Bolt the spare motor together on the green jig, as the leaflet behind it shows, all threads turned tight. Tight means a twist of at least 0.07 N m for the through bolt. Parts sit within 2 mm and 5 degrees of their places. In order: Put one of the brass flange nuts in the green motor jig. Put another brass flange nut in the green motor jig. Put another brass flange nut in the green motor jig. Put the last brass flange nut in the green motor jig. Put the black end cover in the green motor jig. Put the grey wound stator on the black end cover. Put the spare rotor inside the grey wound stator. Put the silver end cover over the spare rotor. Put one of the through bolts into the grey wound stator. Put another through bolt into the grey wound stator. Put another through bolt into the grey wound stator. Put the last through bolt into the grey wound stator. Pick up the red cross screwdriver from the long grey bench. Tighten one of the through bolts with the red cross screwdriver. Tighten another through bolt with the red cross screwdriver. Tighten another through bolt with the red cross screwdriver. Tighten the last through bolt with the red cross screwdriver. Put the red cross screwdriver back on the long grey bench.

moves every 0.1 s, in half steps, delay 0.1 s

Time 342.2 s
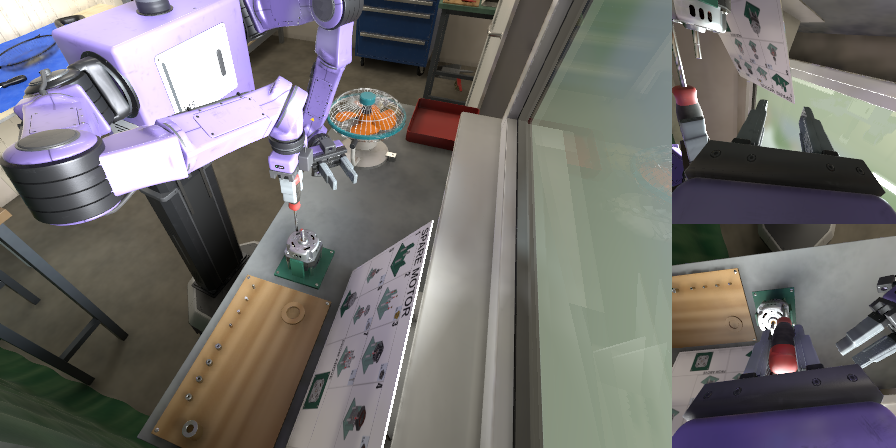C549 R476632385500600500523500597030e422564322 L505643406544506410590501544047e499558452

R513440506500466500500
R537456512500468500500
R556476517500468500500
R567492519500468500500e550516530
R570498521500466500500
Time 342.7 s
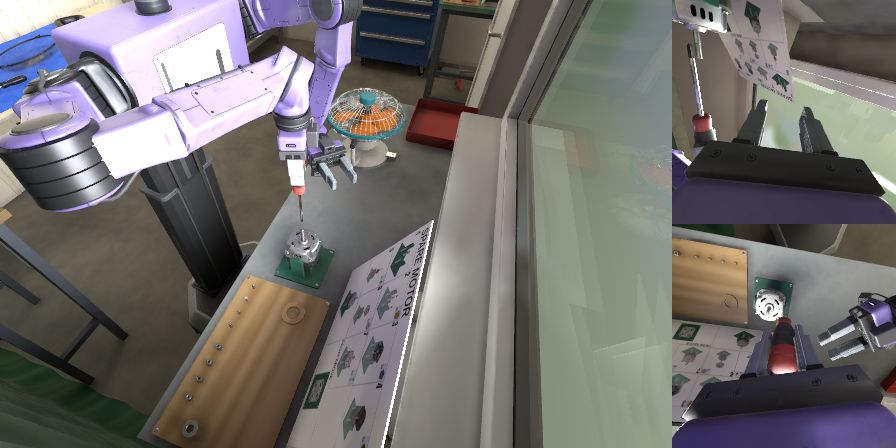C549 R481621387500600500498500600030e425560324 L505643406544506410590501544047e499558452

R572500520500466500500
R572500520499466498500
R572500520499468498500
R570500521499468498500
R570500521500468500500e545524545
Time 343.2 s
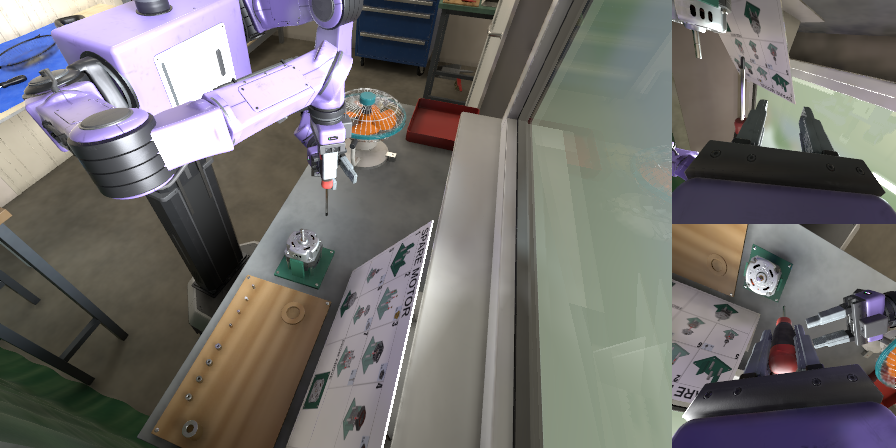C549 R496621391499600499473500596030e436564333 L505643406544506410590501544047e499558452

R567504519502466499500
R555522516502466499500
R540542510501466497500
R521560505499468498500
R508568503499468498500e508556503
